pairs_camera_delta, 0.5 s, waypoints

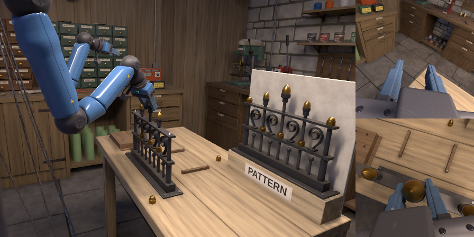R -121 -54 1216, 28 68 67, 84 16 -52, 35. L -358 -368 1550, 44 8 89, 88 15 -45, 40. Base. Camera 573, 3 -97 -25

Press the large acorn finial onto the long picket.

R: position x=-1 y=+2 z=-1 rotation rx=-0.6 ry=+0.0 rz=+0.1 grip=+19 | L: position x=-1 y=+0 z=-1 | base forward=+0 left=+0 turn_left=+0.0
